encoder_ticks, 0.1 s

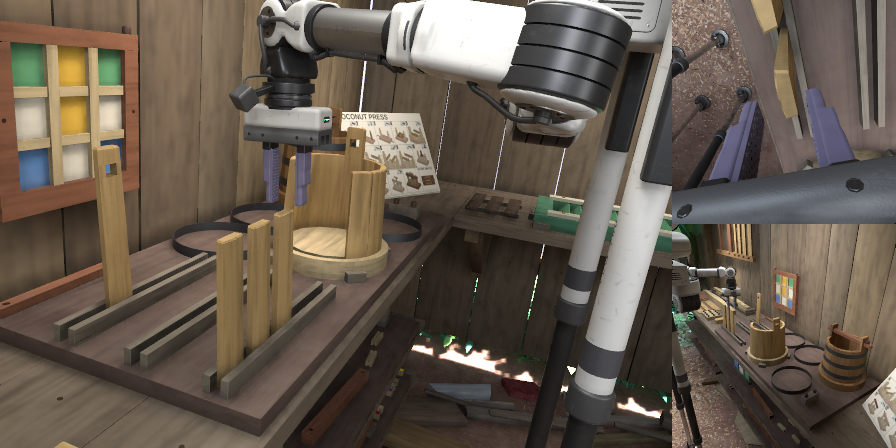R joints -94 98 82 125 77 95 -118, 561 202 243, -6 1 -100, 100 -6 -6, 33. Torso joints 689. Base. Camera 277 889 430, 28 -92 -29, -94 -32 10
978,3168,2979,3466,2926,3133,708,33,689,0,0,2048

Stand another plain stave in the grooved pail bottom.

972,3151,3007,3478,2958,3111,702,33,689,0,0,2048
